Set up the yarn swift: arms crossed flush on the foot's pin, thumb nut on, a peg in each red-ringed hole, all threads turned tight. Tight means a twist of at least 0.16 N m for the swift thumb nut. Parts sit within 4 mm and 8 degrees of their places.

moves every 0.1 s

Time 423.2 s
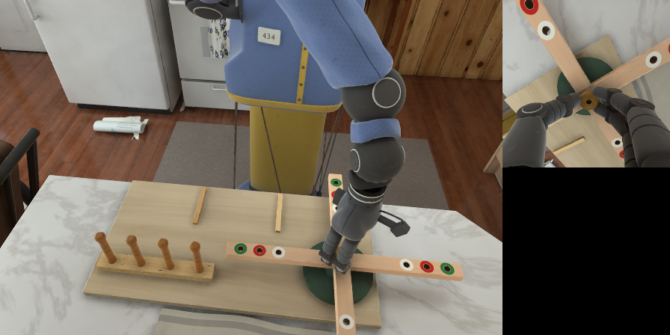C546 R546664353500600500428500430018t500480675i515520677m485523678e486512424

R500500499500553499500t500521490i500484494m500480493
R501500499500556500500t500523489i500483493m500479492
R501500500500557500500i500484494m500480493
R501500500500556500500t500523490i500485495m500481494
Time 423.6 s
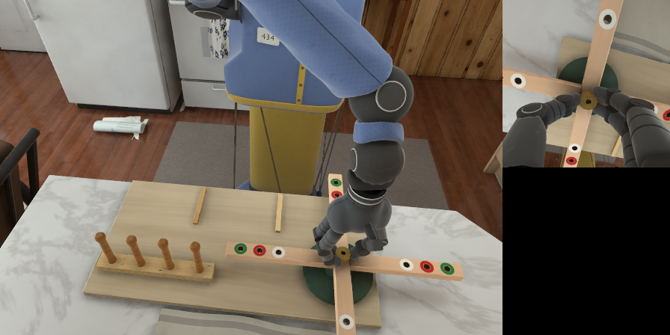C546 R546665352500600500400500504018t500480675i515519676m485522677e471523414

R501500500500554500500
R500500500500553500500t500521491i500486495m500482494
R500500501500553499500e484518489
R500500501500553499500t500518492i500487495m500484494
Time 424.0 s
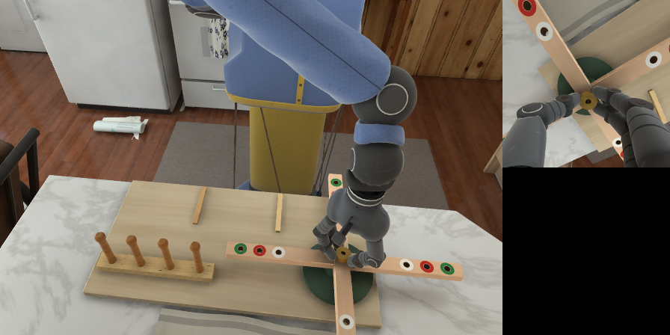C546 R546664351500600500431500573018t500480675i515519677m485522678e463532409

R500500501500553500500i500488495
R500500501500553500500t500518493i500489496m500485495
R501500501500550500500t500517493e491516492
R501500501500547500500
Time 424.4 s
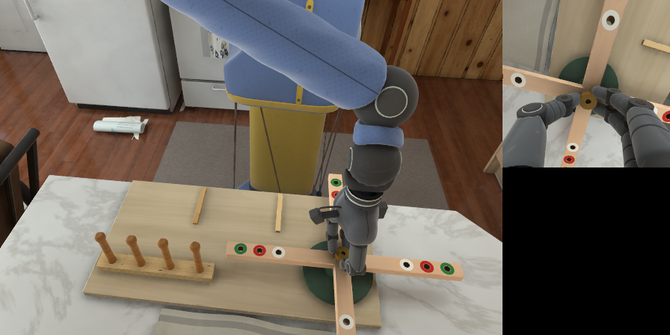C546 R545664351500600500500500600018t500480676i515519677m485522678e457540404

R501500501500547500500e496507497
R500500501500549500500m500486495
R501500501500551500500e494512495
R501501501500551500500t500516493i500490496
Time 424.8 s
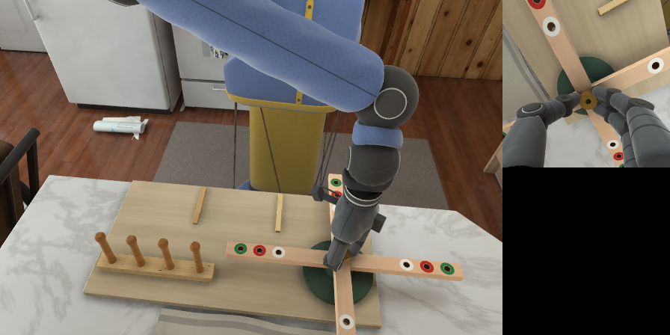C546 R545664352500600500566500575018t500480676i515519677m485522678e454546402

R501500501500551500500
R501500501500551500500e494515494
R501500501500550500500
R501501501500550500500
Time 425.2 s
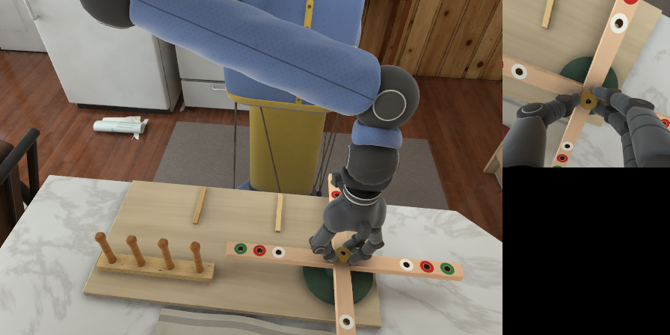C546 R545665352500600500599500511018t500480675i515520677m485522678e451553399

R501500501500551500500t500517493i500488496m500485495e496513496
R501500501500551500500
R501500501500550501500
R501501501500549501500e499511496
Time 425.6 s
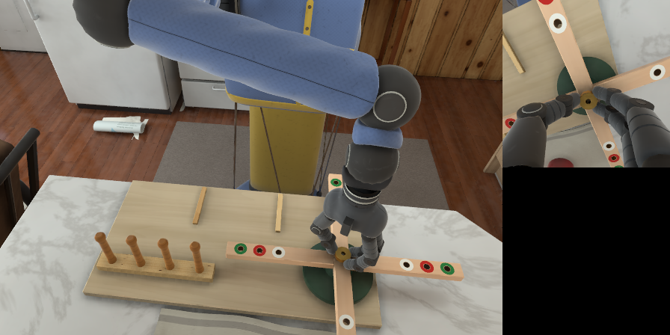C546 R545665353500600500581500442018t500480676i515519677m485522678e449560397

R501501500500547500500
R501500500500546500500t500513495i500491497m500488496e501494502
R501500500500547500500t500505498i500497499m500496499e503491503
R501501500500548501500t500499500i500501500m500501500
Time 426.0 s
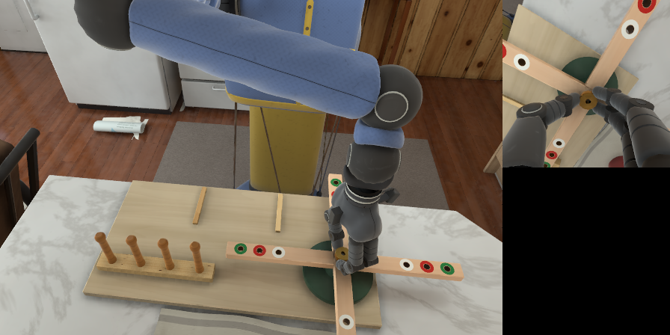C546 R546665353500600500526500403020t500479676i515520677m485522678e449561396

R500501500500536500500t500498500i500502500m500502500
R500501500500516500500t500498500i500503500m500503500
R500501501t500497500i500503500m500504500
hold
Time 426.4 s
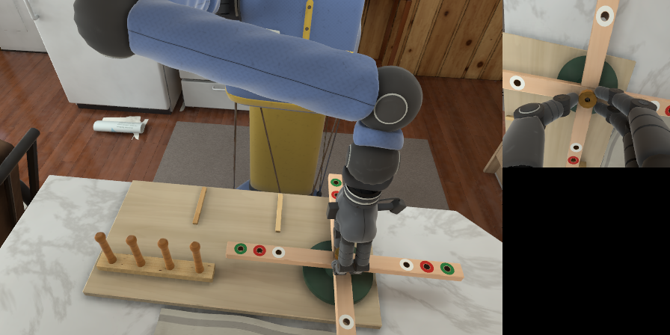C546 R545665353500600500503500400027t500475676i515524677m485526678e448564396

Ri500502500
R501500501499487500500e506476507
R501500501499468500500e508466510
R501499501500456500500
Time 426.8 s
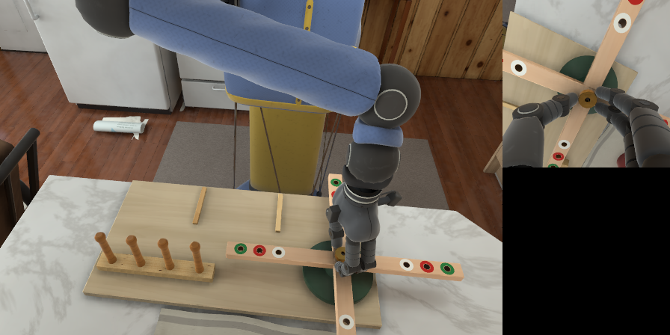C546 R545664353500600500532500405029t500474676i515525677m485526678e450556398

R500500500500452500500t500498500e506480507
R499500499500450501500i500501500
R500499500500449500500
R502500500500450500500e507482507
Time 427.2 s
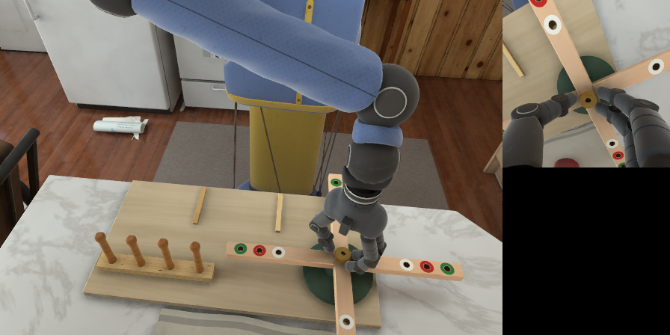C546 R545664352500600500587500451031t500472676i515526677m485526678e452549401

R501500500500450500500
R501500500500450500500t500499500i500501500
R501500500500452500500i500501501
R501501499499455500500
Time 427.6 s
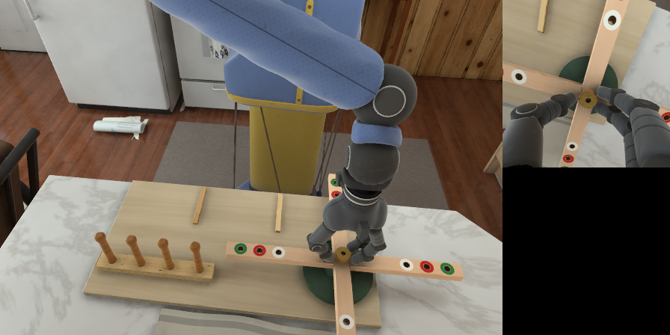C546 R545664352500600500598500520032t500472676i515527678m485526678e455543403

R502501500499456501500
R502500500500453501500
R503500500500449500500
R502500499500448500500e512480510
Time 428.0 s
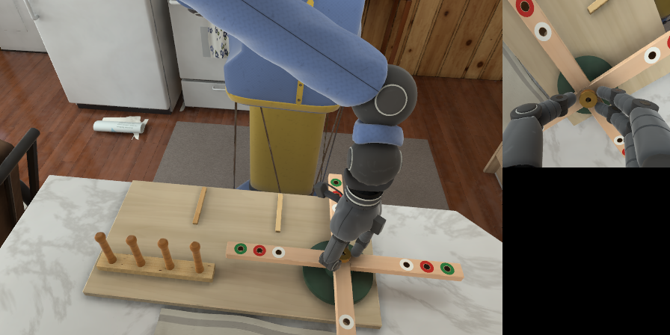C546 R545664351500600500561500579033t500472676i515527678m485526678e459537406

R502501501500447500500
R503500501500447500500
R503501501500447500500e517479513
R502500500499447500500
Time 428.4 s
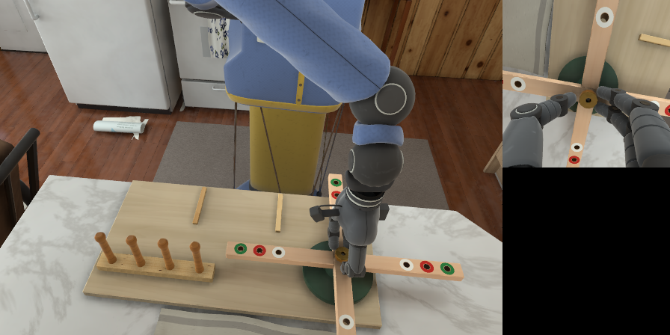C546 R546664351500600501488499599033t500472676i515527678m485526678e465529410

R503500501499445500500
R502500501499445500500
R502500501500445501500e522479515
R502501502500445501500
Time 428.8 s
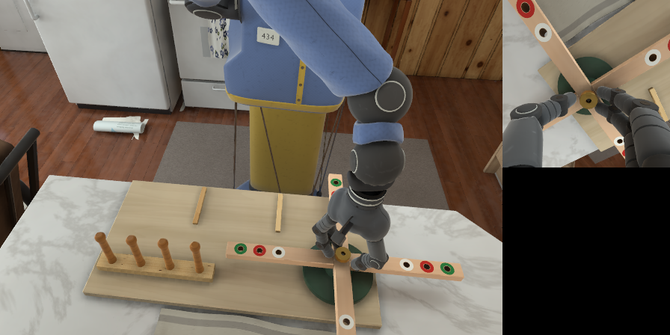C546 R546664351499600500420499560033t500471676i515527678m485526678e474521416

R503500502500445500500
R502501503500445500500e522483516
R501500502500444500500
R501500502500444500500
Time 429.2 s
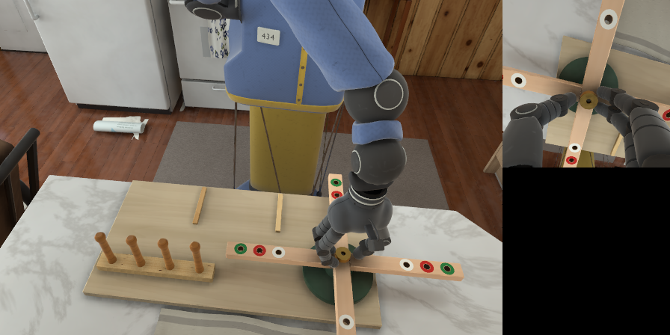C546 R547664352499600500401499483033t500471676i515527678m485527678e484514422

R501500502500445500500t500501501i500497500m500498500e524486516
R500501502500449500500t500504501i500495500m500499500
R500501502500454500500i500495500m500501500
R500501502500462500500t500506500i500494500m500501500e503497504
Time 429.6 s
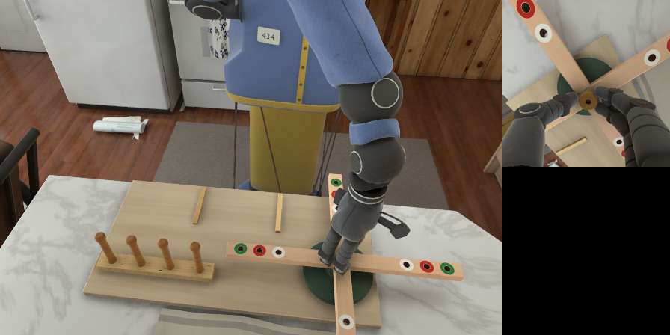C546 R546664352499600500437500422027t500475677i515522678m485526678e494509428

R500501502500478500500t500503499i500498500m500498500
Rt500510497i500493498m500491498
Rt500517493i500487495m500484496
Rt500518492i500487494m500485495
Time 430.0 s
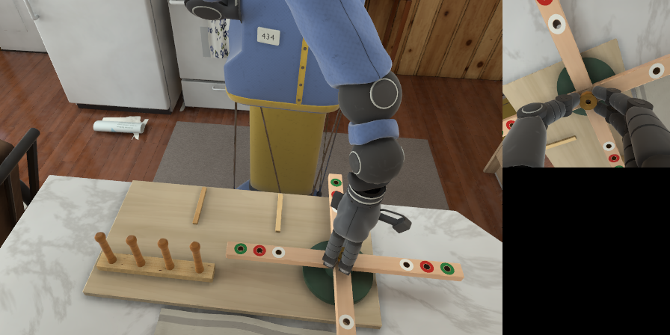C546 R546665353500600500447500415019t500479676i515519678m485524678e494509428

R501500501500507500500t500517493i500487495m500485495e489503495
R501500500500526500500
R501500500500544499500t500518493i500486495m500483495
R501500500500553499500
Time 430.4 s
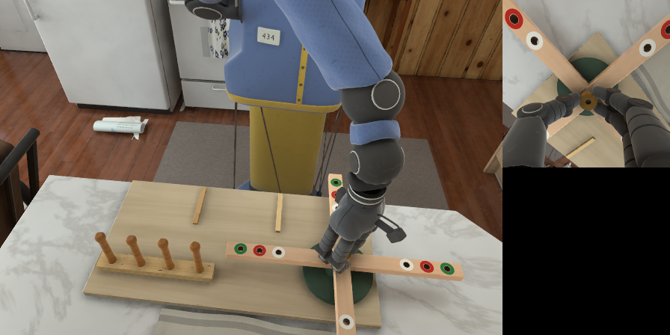C546 R546665352500600500416500446018t500480676i515519677m485523678e487512424

R501500500500556500500
R501500500500556500500t500517493m500484495
R501500500500555500500
R501500500500555500500t500516494i500488496m500486495
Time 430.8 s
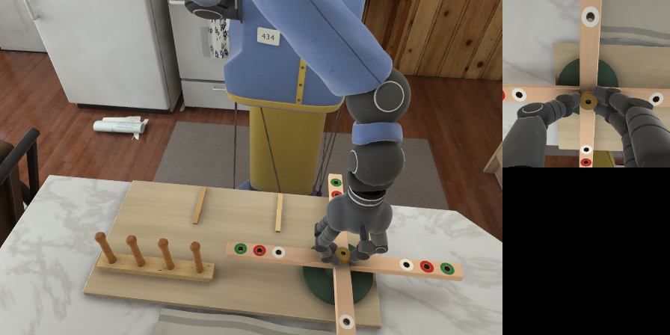C546 R546665351500600500403500524018t500480676i515519677m485523678e476519417

R501500500500555500500t500515494e481516487
R501500501500555500500
R501500501500556500500t500514494i500489496m500487496
R501500501500554500500e483518489
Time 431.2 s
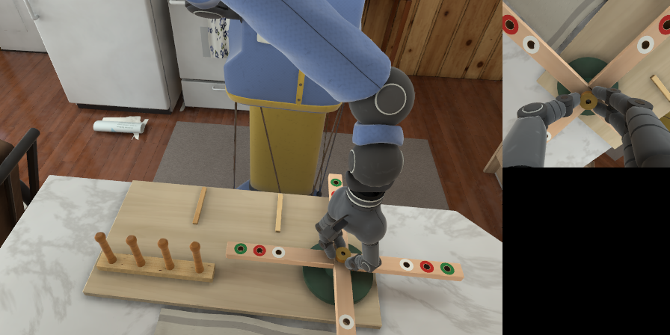C546 R546665351500600500450500587018t500480676i515519678m485523678e467527411

R501500501500553500500
R501500501500553500500
R501500501500553500500e487517491
R501500501500553500500
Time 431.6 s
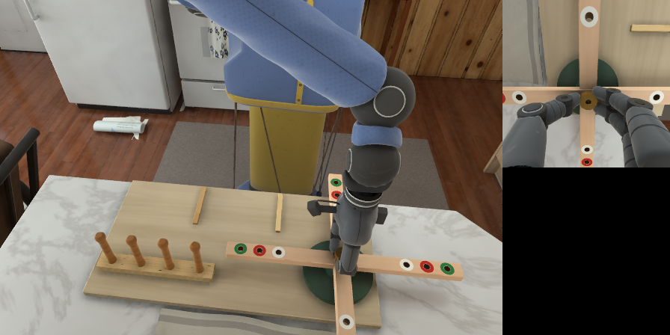C546 R545665351500600500525500597018t500480676i515519678m485523678e460535407

R501500501500553500500
R501500501500553500500e489518492
R501500501500552500500
R502500501499552500500
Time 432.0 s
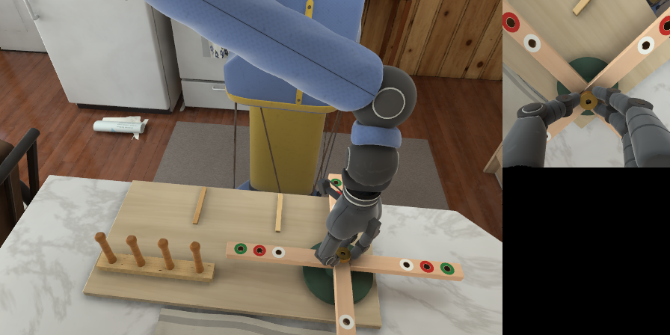C546 R545665352500600500586500552018t500480676i515519678m485523678e455544403

R501500500499551500500e493515493
R501500500500551500500
R501500500500551500500e495513495
R501500500500551500500
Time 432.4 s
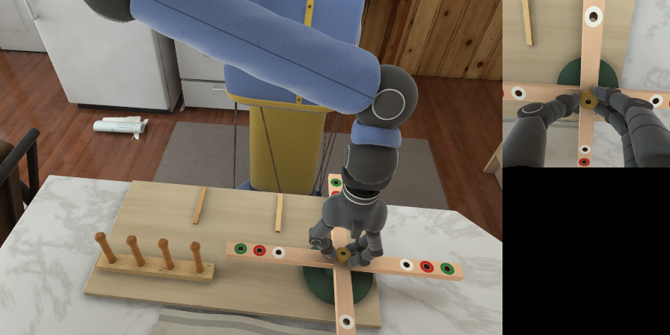C546 R545665353500600500598500480018t500480676i515519678m485523678e451551400

R501500500500551500500
R501500500500550500500e497513495
R501500500500550500500
R501500499500550501500t500511496i500491497m500490497
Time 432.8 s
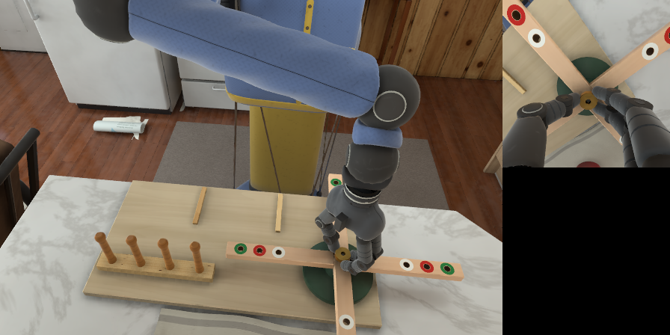C546 R545665353500600500559500419018t500480676i515519678m485523678e449558397

R500500499500551501500t500504499i500497499m500496499e499513496
R500500499500550500500t500499500i500501500m500501500
R500500500499536500500t500499500i500502500m500502500e499505499
R500500500500516501500t500498499i500503500m500504500
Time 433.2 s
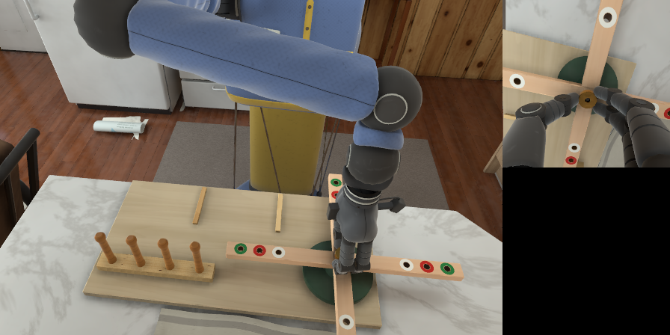C546 R545665353500600500504500400023t500477677i515522678m485524678e448564396

R500500501t500497499i500503500m500505500
R501501501500500500500i500503499m500502500
Rm500501500
hold
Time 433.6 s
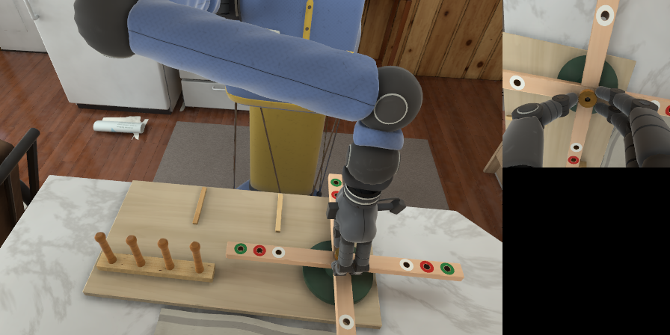C546 R545665353500600500503500400029t500474676i515525677m485527678e448564396

R501500501499486500500e505479506
R501500501499468500500e507467510
R501499501500456500500t500499500
R500500500500452500500t500498501i500501501
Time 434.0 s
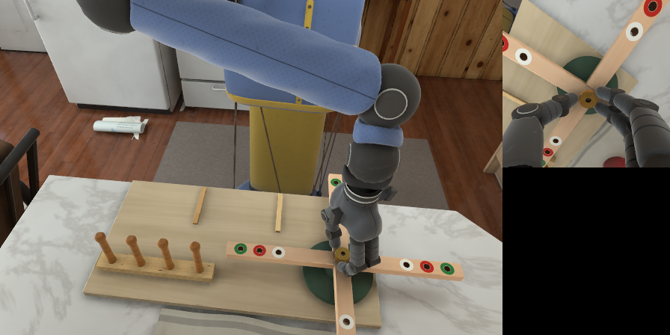C546 R545664353500600500540500408029t500474676i515525677m485526678e450555398

R499500499500450500500e506482506
R500500500500450501500i500501501
R501499500500450501500t500499500
R502500500500449500500e508481508
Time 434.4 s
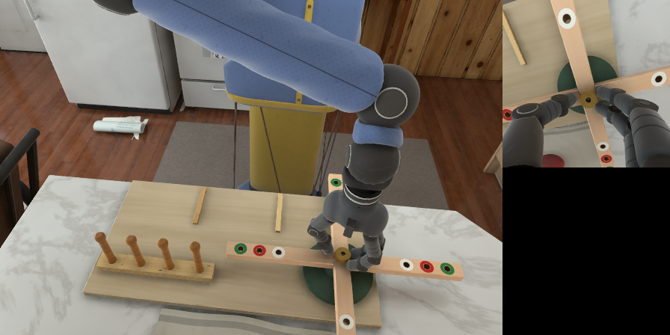C546 R545664352499600500595501468032t500472676i515527678m485527678e453549401

R501500499500450500500
R500501500500452500500
R501500500500455500500
R502500500500456500500
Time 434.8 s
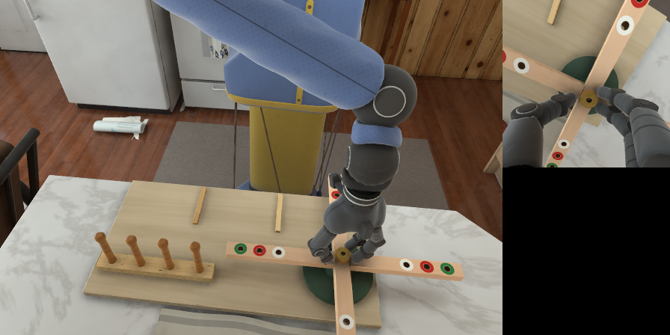C546 R545664352500600500594500535032t500472676i515527678m485527678e455542404

R502500500500453500500
R503501500499450500500
R502501500499447500500
R502500501500447500500e515479511
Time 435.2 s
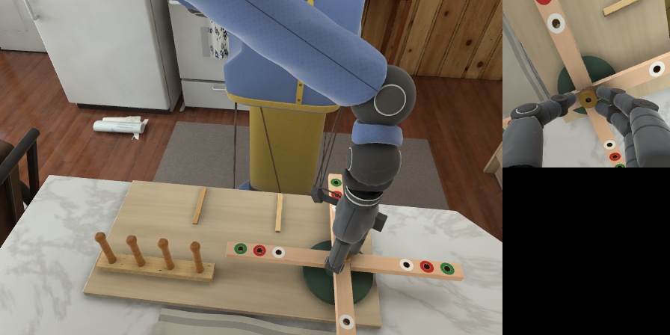C546 R545664351500600500545500589032t500472676i515527678m485527678e459536406

R502500501500447501500
R503500500499448501500
R503500500500447500500e517480512
R503500501500446500500
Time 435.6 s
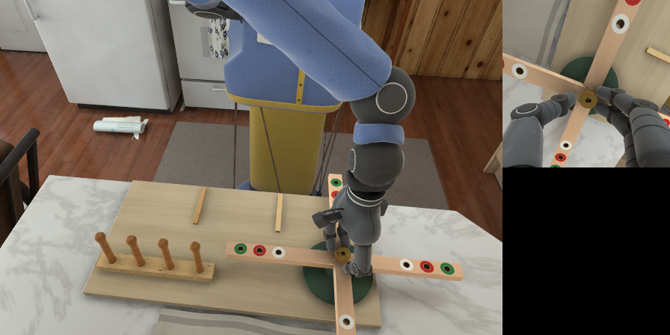C546 R546664351499600500478500598032t500472676i515527678m485527678e467527411

R503500502500445500500
R502501502500445500500e519480514
R502501502500445500500
R502500502499445500500
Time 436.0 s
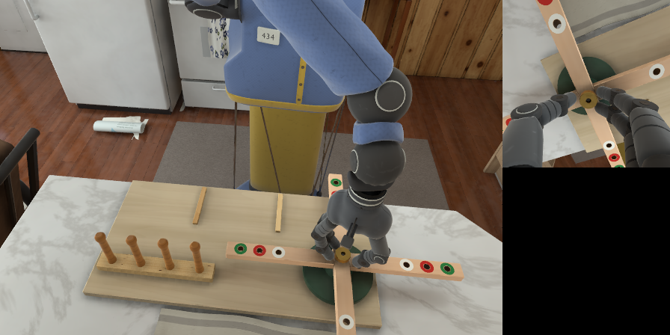C546 R546664351500600500414499552032t500472676i515527678m485527678e476519417

R502500503500444500500
R501500502500444500500e524483517
R501501502500445500500
R500501502500445500500t500502500i500497500m500498500
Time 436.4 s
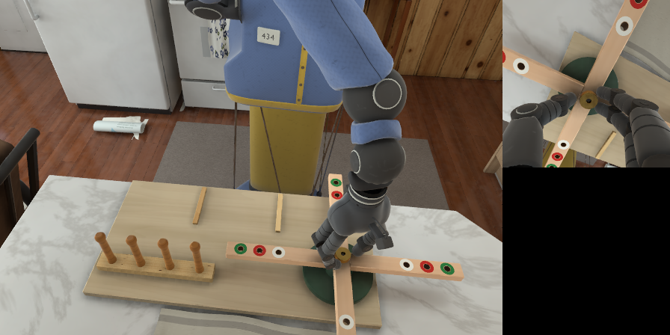C546 R547664352500600500407500464032t500472676i515527678m485527678e486513424

R500501502500449500500t500504500i500495500m500496500
R500501502500454500500t500504500i500495500m500496500
R500501502500463500500t500504500i500495500m500496500
R500500501500478500500t500504500i500496500m500501500e504497504
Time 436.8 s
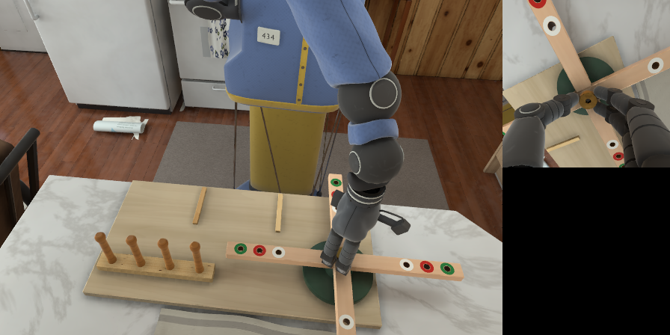C546 R546665353500600500445500416023t500476676i515522678m485523678e494509428

Rt500503499i500497499m500497499
Rt500511496i500491496m500490497
Rt500517493i500486494m500485495
R502500501499506500500t500515494i500488496m500487496e489502495
